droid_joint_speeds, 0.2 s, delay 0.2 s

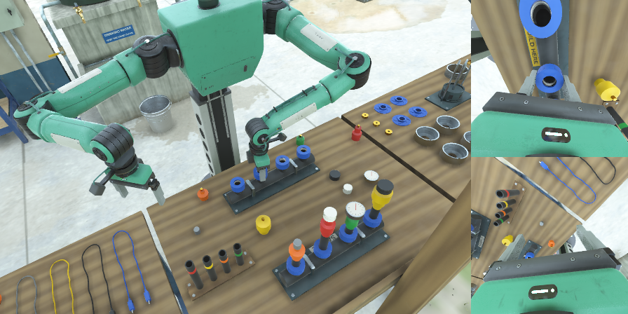R joints 72 79 -64 111 -90 99 -103, 489 -464 321, 0 0 -100, -71 -70 0, 110. L joints 80 10 -108 105 75 -73 171, 430 -53 100, -1 -1 -100, 96 -29 -1, 52. Torso joints 772. Base. Camera 1093 -415 983, -64 26 -72, 48 87 -11

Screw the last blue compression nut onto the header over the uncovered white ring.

[0.01, 0.00, 0.01, 0.00, 0.01, 0.02, 0.01, 0.00, 0.12, -0.02, -0.11, 0.05, 0.02, 0.11, -1.65, 0.58, -0.007, 0.000, 0.000, 0.00]
